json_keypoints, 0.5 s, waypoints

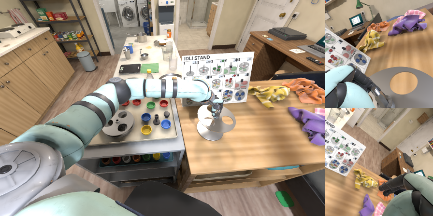R 393 -368 529, 0 0 -100, 100 0 0, 81, tips 13 -10 103, 18 89 104, 3 89 105. L 520 -69 128, -16 -29 -94, -87 50 -1, 9, tips 14 -23 104, 13 -52 106, 6 -38 53. Base. Head 22 45. Camera 101 28 576, 61 26 -75, 37 -93 -3
{"right": {"points": [392.9, -368.0, 649.3, 342.7, -367.7, 529.3, 443.3, -367.7, 529.3], "thumb": [12.6, -10.3, 103.3], "index": [17.8, 89.0, 104.3], "middle": [3.4, 89.5, 105.3]}, "left": {"points": [538.7, -34.3, 241.2, 507.4, -62.2, 127.8, 532.5, -76.6, 128.1], "thumb": [13.7, -23.5, 104.0], "index": [13.2, -52.2, 105.6], "middle": [5.6, -37.8, 52.5]}, "base": [0.0, 0.0, 0.000], "head": [0.378, 0.782]}

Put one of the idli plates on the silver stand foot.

{"right": {"points": [392.7, -367.7, 649.4, 342.5, -367.5, 529.4, 443.1, -367.5, 529.5]}, "left": {"points": [537.4, -34.0, 166.9, 511.3, -64.9, 53.4, 528.8, -74.6, 53.9], "thumb": [15.3, -38.8, 99.1], "index": [15.6, -36.0, 99.6]}, "base": [0.1, 0.1, 0.000]}
